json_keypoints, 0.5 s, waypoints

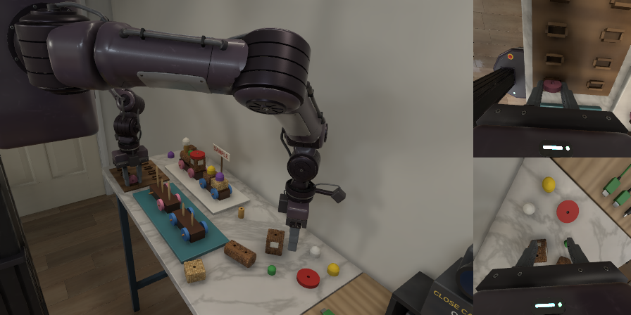R 500 -332 87, 0 -1 -100, -73 -69 0, 57. L 279 246 27, 0 0 -100, 100 1 0, 33. Base. Camera 10 -756 604, 53 73 -43, 82 -57 4
{"right": {"points": [499.9, -331.8, 207.4, 527.9, -305.9, 87.2, 471.5, -359.0, 87.6]}, "left": {"points": [278.9, 246.2, 147.4, 305.6, 245.9, 27.4, 252.2, 245.6, 27.4]}, "base": [0.0, 0.0, 0.000]}

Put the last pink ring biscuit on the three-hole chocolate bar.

{"right": {"points": [499.8, -331.9, 207.5, 527.8, -305.8, 87.3, 471.4, -358.9, 87.6]}, "left": {"points": [278.0, 245.7, 168.2, 304.2, 246.0, 48.4, 253.0, 245.8, 48.1]}, "base": [0.0, -0.2, 0.000]}
